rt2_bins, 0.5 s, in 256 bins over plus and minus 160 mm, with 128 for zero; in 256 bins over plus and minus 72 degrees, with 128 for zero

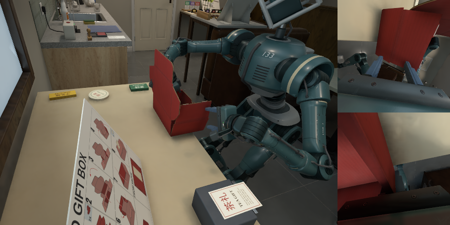R 433 -115 823, -35 1 -94, 1 -100 -2, 9. L 418 166 906, 7 -91 -42, 4 -42 91, 59. Base. Camera 819 694 1334, -34 -77 -54, -93 35 8

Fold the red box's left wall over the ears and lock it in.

0 128 128 128 128 128 128 255 131 79 118 174 138 123 111 128 128 128
